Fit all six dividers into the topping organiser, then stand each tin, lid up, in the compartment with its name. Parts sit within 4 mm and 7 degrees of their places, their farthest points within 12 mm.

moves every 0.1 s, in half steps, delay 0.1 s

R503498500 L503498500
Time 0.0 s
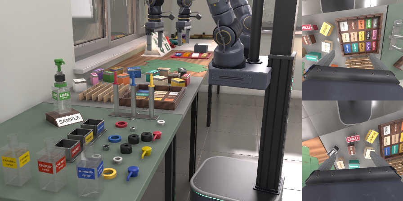C517 R546568733500600500457500410110e607464753 L505565670500600500457500410110e556465626

B500501503
B501503510
B502506520
B503509530
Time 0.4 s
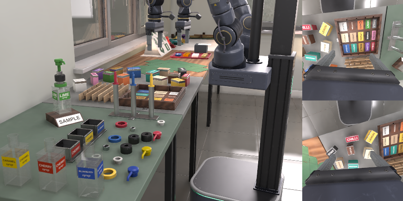C517 R545568731500600500458500409110e606464752 L505565667500600500458500409110e556465625

B504513541
R501500498 B505516550
B506518558
B506521566
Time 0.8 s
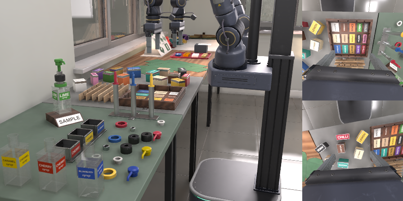C517 R535568717500600500470500405110e594464746 L504565648500600500470500405110e559465614

B506523572
B506524577
B507525582
B507526584
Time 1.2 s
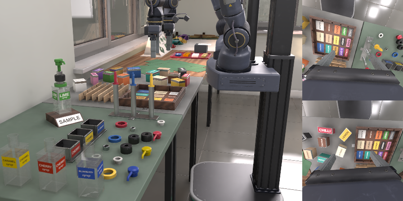C517 R523568690501600500490500400110e576464732 L507565616500600500490500400110e567465595

B507527584
B507527585
B507526583
B507525581
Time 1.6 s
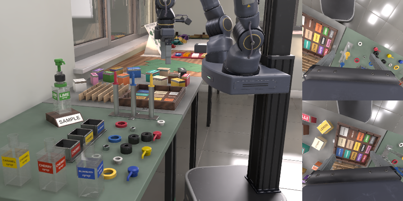C517 R517568656500600500515500401110e557464710 L518565581500600500515500401110e582465575

B507523575
B506522570
B506520563
B505517556
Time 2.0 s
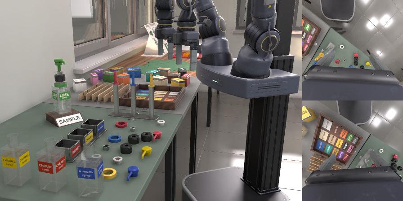C517 R518568626500600501536500407110e546464686 L535565553500600500535500406110e600465561

B505515549
B504512539
B503509530
B502506519
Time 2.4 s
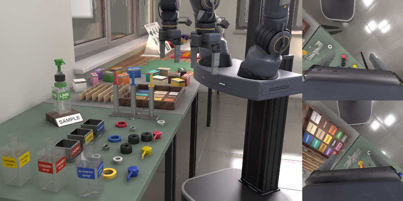C517 R521568608500600501548500412110e541464670 L549565537500600500547500412110e612465553

hold
hold
hold
hold
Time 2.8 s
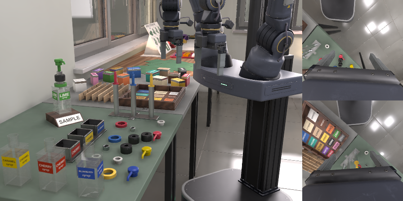C517 R522568605500600501550500413110e540464666 L551565535500600500549500413110e615465552

hold
R482504516500498500460
R460510532500494500460
R436514549500490500460
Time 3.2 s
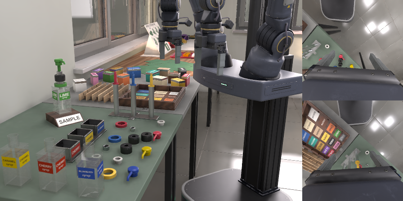C517 R520569607500600501550500414110e540464666 L551565535500600500549500413110e615465552

R420518559500488500500
R407520569499484502460
R398524575499478502460
R394524579502476501460
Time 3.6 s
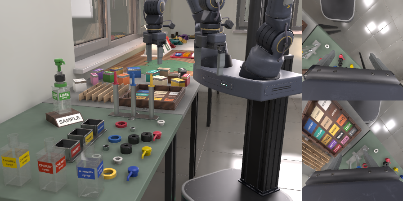C517 R502573619500600500559500419062e535466671 L551565535500600500549500413110e615465552

R393526581502474501467
R393526581500472500500
R390526581500470500500
R392524578500470503500
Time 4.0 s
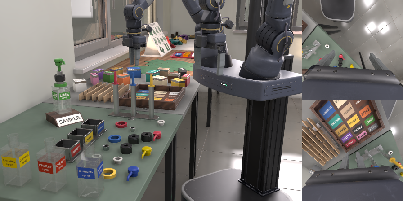C517 R480579635501600500573499432021e527471676 L551565535500600500549500413110e615465552

R391526580500470503500
R391526580500470503500
R391526580500470500500
R394526577500472500500
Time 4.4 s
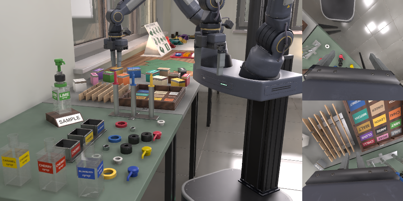C517 R457584652500600500586500449021e516479680 L551565535500600500549500413110e615465552

R392532578500472503500
R395540578500474503500
R402548573500478500500
R412564563500482500500
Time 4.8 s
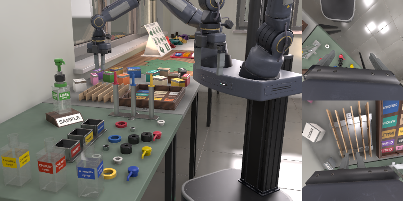C517 R435592668501600500594499466021e504494685 L551565535500600500549500413110e615465552

R429578551500484503500
R456576529
R483560512500496503500
R497536500
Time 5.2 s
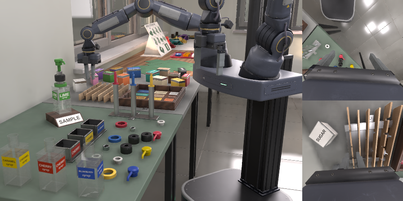C517 R422607677501600500597499474021e493514686 L551565535500600500549500413110e615465552

hold
R501500498
hold
hold
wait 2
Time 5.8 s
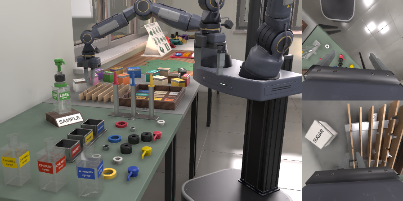C517 R422611677500600500597500475021e492518686 L551565535500600500549500413110e615465552

R504496498
hold
hold
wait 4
R503524500
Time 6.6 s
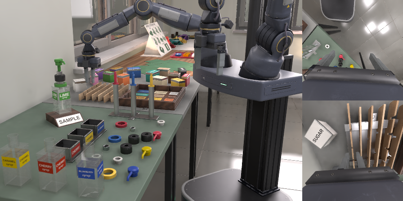C517 R422610677500600500597500475021e492517686 L551565535500600500549500413110e615465552

R501550498
R501558498
R501544498500500500500
R503522500
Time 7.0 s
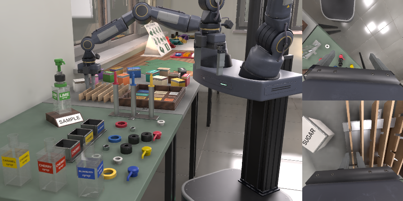C517 R422619677500600500597500475021e491523686 L551565535500600500549500413110e615465552

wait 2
R503498500500500500479
hold
R501500498
hold
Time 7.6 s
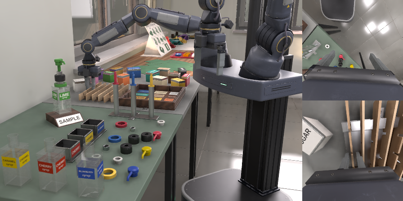C517 R422622677500600500597500475021e490525685 L551565535500600500549500413110e615465552

hold
hold
hold
hold
R502478501
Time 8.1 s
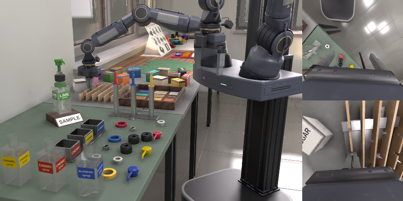C517 R422622677500600500597500475004e490526685 L551565535500600500549500413110e615465552

R503456500
R506432499
R515422497
R550426488
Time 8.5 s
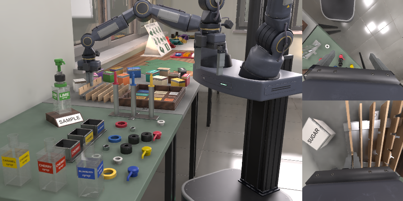C517 R422612677500600500597500475004e492520686 L551565535500600500549500413110e615465552

R587440477
R616462469
R627484468
R634498466
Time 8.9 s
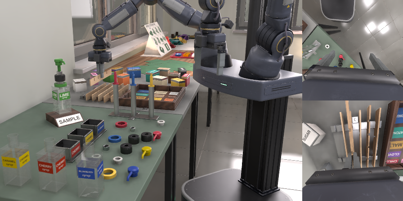C517 R440602672500600500597500475004e500500688 L551565535500600500549500413110e615465552

R634500466
R635500464
R634498466
R628500466
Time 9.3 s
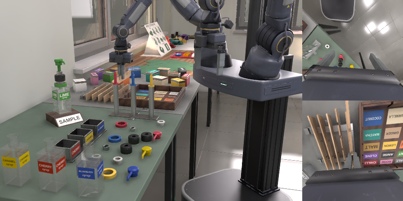C517 R467602665499600500597501475004e512484687 L551565535500600500549500413110e615465552

R626504467
R614514472
R589522478
R558530485
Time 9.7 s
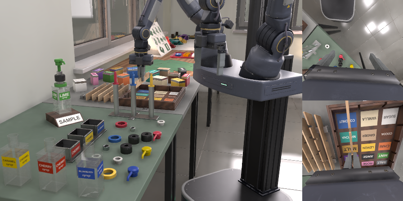C517 R491604658500600500597500475004e519476683 L551565535500600500549500413110e615465552

R532534492
R514524498
R504510501
hold
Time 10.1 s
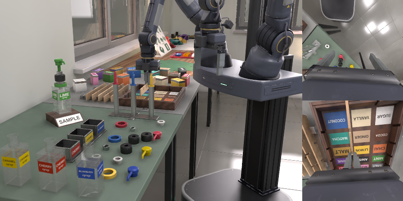C517 R497610657500600500597500475004e517478677 L551565535500600500549500413110e615465552

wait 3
R502500501
hold
R500500503
hold
hold
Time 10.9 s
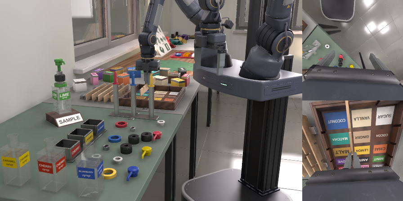C517 R497610657500600500597500475004e517478677 L551565535500600500549500413110e615465552

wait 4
R503506500
R502516501
R502524501500502500500
R502530501
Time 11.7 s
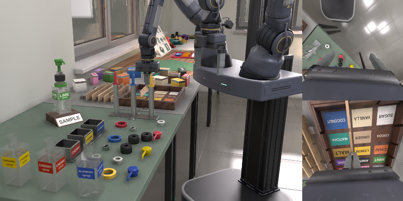C517 R497612657500600500597500475004e515479677 L551565535500600500549500413110e615465552

R503534500
R502534501
R502534501
R502530501
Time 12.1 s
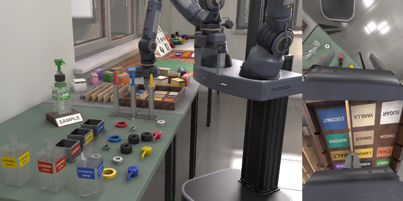C517 R497619657500600500597500474004e511484672 L551565535500600500549500413110e615465552

R502520501
hold
hold
hold
R502506501500500500515
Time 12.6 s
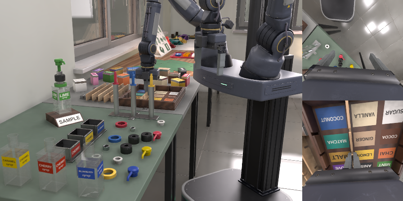C517 R497621657500600501597500474004e509486671 L551565535500600500549500413110e615465552

R502502501
R502500501
hold
R503496500
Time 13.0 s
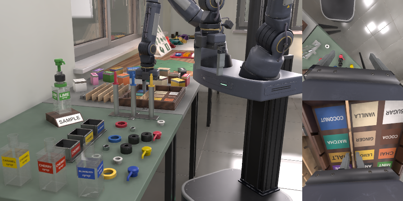C517 R497621657500600501597500474019e509486671 L551565535500600500549500413110e615465552

hold
hold
hold
R502474501
R499448502
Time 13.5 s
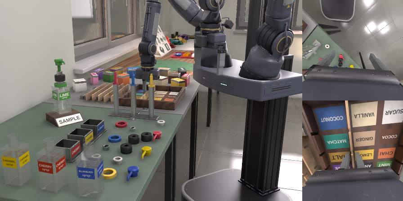C517 R497621657500600501597500474019e509486670 L551565535500600500549500413110e615465552

R481424508
R456420517500500500503
R418438530
R389466540
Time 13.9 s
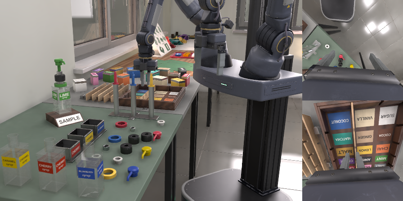C517 R493608659500600501597500474019e517478681 L551565535500600500549500413110e615465552

R373488545
R373500545
R392510540
R410520533499498502500
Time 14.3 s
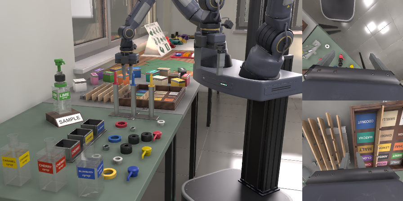C517 R468604667501600500597499474022e513484688 L551565535500600500549500413110e615465552

R444530519
R467534512
R489524504
hold
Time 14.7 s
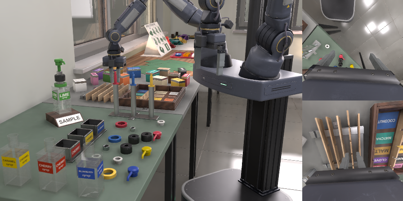C517 R455609672501600500597499475022e505493690 L551565535500600500549500413110e615465552

hold
hold
hold
hold
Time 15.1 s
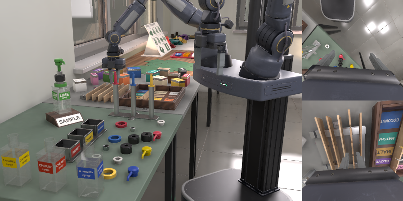C517 R454611672500600500597500475022e504494690 L551565535500600500549500413110e615465552

R501526498
R501550498
R503556500
R502542501
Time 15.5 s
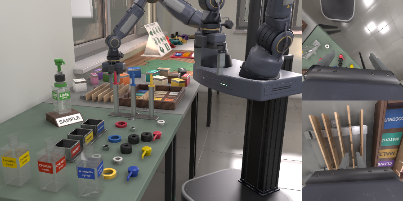C517 R454617672501600500597499475022e502497689 L551565535500600500549500413110e615465552

R502524501
hold
R503500500
R503498500500500500478
hold
